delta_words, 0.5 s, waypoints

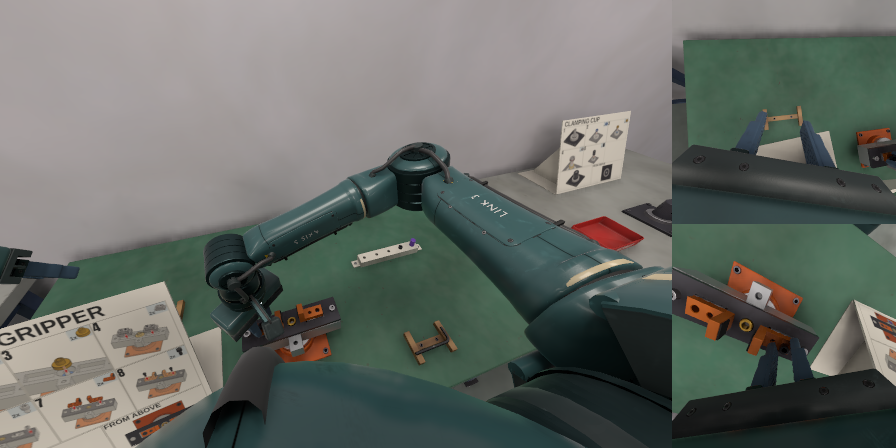R -151 458 193, -2 100 1, -54 0 -84, 19. L -488 322 225, 1 87 49, 100 -1 0, 48. Base. Head -17 43. Camera 1426, 0 68 73, 100 0 0

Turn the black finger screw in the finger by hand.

R up 1 ccw 17 close 19 L right 0 cw 1 B500501500
